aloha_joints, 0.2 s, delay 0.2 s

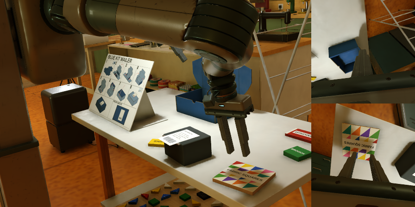R joints 58 81 -89 132 53 -68 46, 410 -433 78, 18 -6 -98, -21 97 -10, 40. L joints 82 47 -89 72 112 -57 -76, 770 284 210, 26 -52 -81, 96 5 27, 0. Torso joints 775. Base. Camera -246 -1100 516, 49 82 -29, 84 -54 -10
[1.426, 0.820, -1.558, 1.254, 1.954, -0.989, -1.319, 0.00, 1.004, 1.412, -1.552, 2.296, 0.927, -1.183, 0.808, 0.32, 0.775, 0.000, 0.000, 0.000]

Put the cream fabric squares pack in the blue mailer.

[1.424, 0.817, -1.558, 1.248, 1.951, -0.986, -1.323, 0.02, 0.985, 1.460, -1.559, 2.298, 0.916, -1.153, 0.772, 0.32, 0.775, 0.000, 0.000, 0.000]
